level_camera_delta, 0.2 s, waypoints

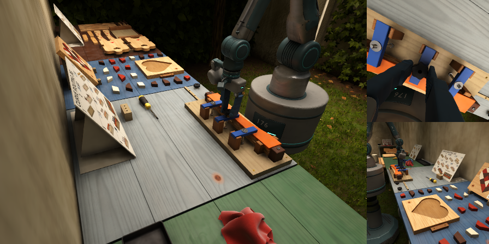R 185 489 791, -1 100 0, -60 0 80, 34. Base. Camera 597, 2 58 82, 100 -3 0

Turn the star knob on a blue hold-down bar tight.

R500500501501496499510 B500500500
